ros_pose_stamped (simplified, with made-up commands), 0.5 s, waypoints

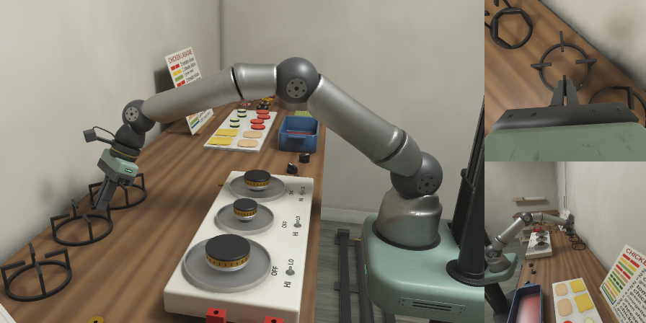R 761 199 53, 34 36 -87, 73 -68 0, 5. Base. Camera 277 986 518, 17 -91 -38, -98 -19 1
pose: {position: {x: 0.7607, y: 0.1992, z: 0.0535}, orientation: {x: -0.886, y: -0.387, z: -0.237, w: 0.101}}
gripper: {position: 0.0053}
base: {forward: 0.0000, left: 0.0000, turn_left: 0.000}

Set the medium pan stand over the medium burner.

pose: {position: {x: 0.7252, y: 0.1826, z: 0.0867}, orientation: {x: -0.886, y: -0.387, z: -0.237, w: 0.101}}
gripper: {position: 0.0000}
base: {forward: 0.0000, left: -0.0001, turn_left: 0.000}
